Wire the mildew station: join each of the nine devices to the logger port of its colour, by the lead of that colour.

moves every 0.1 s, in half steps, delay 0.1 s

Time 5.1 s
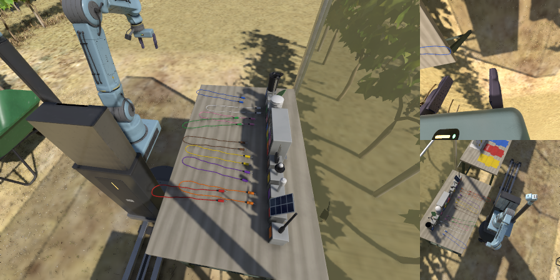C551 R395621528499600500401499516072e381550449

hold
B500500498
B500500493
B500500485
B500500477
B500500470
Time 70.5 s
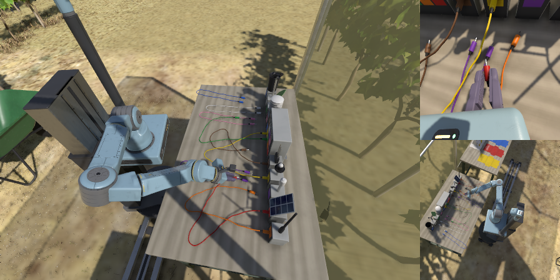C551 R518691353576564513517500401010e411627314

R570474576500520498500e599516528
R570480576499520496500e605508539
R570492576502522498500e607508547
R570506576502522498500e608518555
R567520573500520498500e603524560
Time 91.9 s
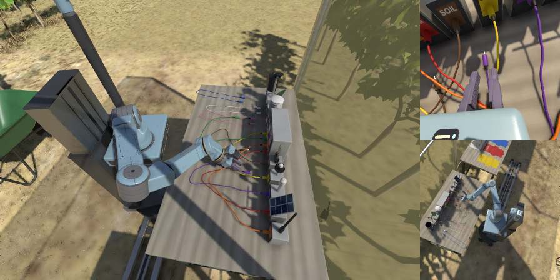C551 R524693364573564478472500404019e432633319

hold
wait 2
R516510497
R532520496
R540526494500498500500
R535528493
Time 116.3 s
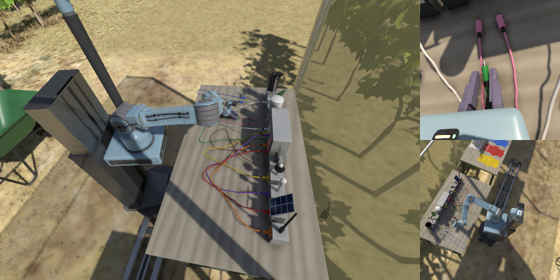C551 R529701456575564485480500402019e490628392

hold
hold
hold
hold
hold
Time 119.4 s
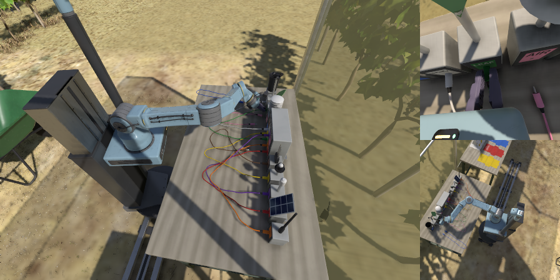C551 R569692460574566487483500401010e492635399

R502498498
R498498498
R496498501
hold
hold
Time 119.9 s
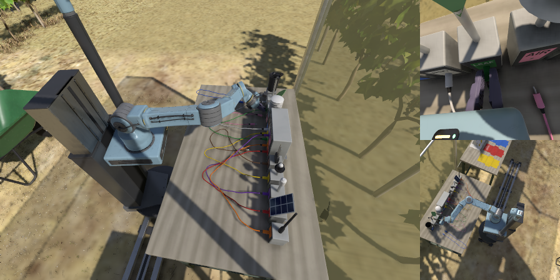C551 R569692460575565487483501401010e492635398

R496498499500500500510
R496498499500500500509
hold
hold
hold
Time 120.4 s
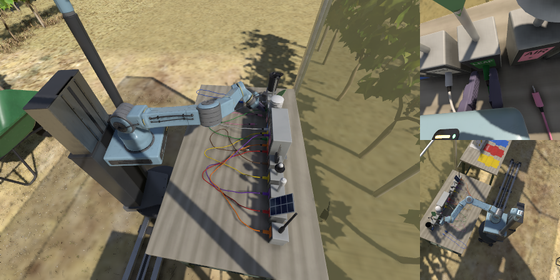C551 R568692460575565487483500401019e492634398

hold
R484486501
R464474501500498500505
R436470498500490500500e487462462
R422482495500484498500e484468448
R437502492500486498500e491490461
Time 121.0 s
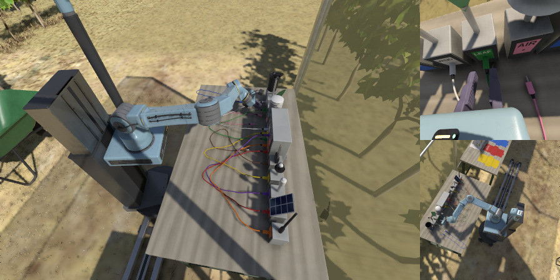C551 R560687460575565490486501401024e490629394

R462520495498490500500
R483520497
R494508499500498500500
hold
hold
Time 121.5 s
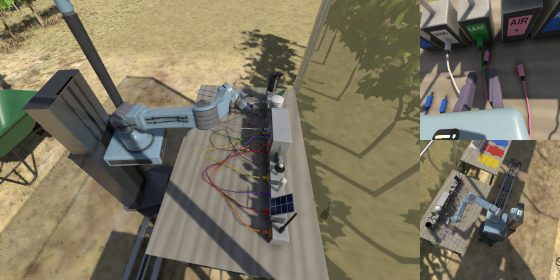C551 R551689459577564496494500400024e489628388

R501502494500504500476
R504506489500508500500
R508510488500510500500
R512516490500508500500
R522524490
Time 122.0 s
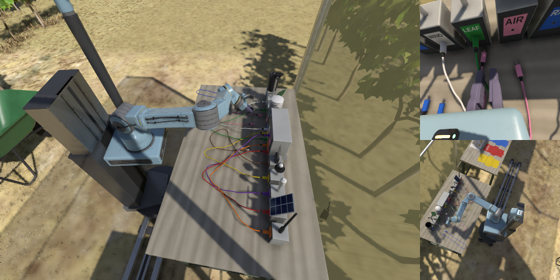C551 R551691457576564492490500401003e489628388

R531532494
R534534498e507538507
R529532505e508540511
R519516515
R508504523500500500521
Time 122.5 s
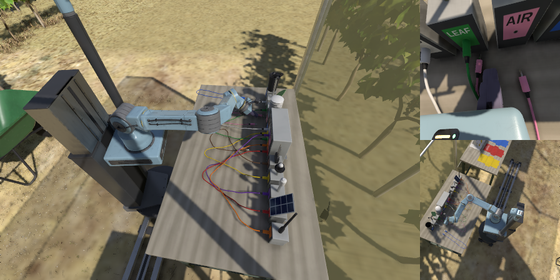C551 R559699456576564491488500401000e491637390

R501500516
hold
hold
hold
hold
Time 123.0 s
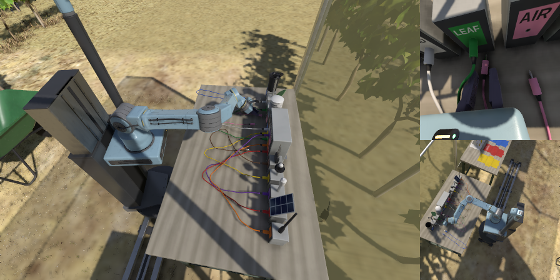C551 R560699459576564491488500401021e491637393

hold
hold
R506506499
R514510499
R516512499
R514512497
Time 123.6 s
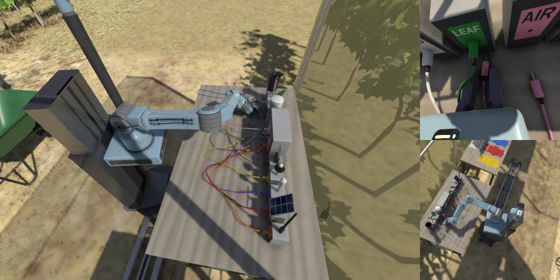C551 R561700459576564491488500401021e491638394

R510508498
hold
R502500500500498498479
hold
R500500498500500500500
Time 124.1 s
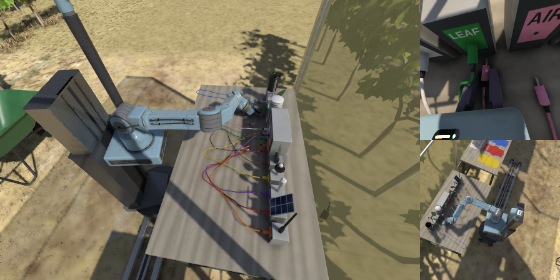C551 R563702459576564491489500401019e492640394

R500500500
hold
hold
hold
hold
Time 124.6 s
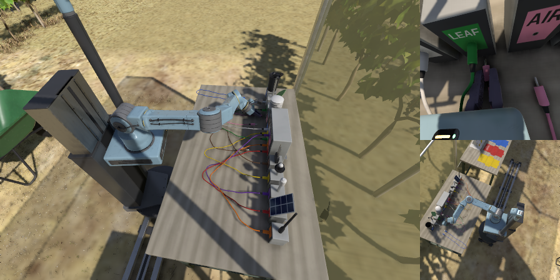C551 R563702459576564491489500401010e492640394

R489492486
R479484467
R480470447500504500500e486476450
R484464438500506500500
R489464441500506500500
R492474457500506500500
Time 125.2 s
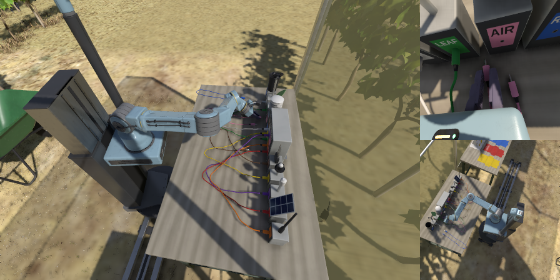C551 R559696449576564490487500401010e489634384

R498486478
hold
R500500500
hold
R502500500
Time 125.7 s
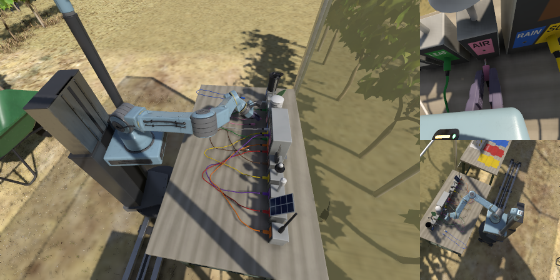C551 R558692443576564488484500401010e487630380

R510500500500502502500
R518498499501504504500
R520498496
R520500496
R520502496e502512502
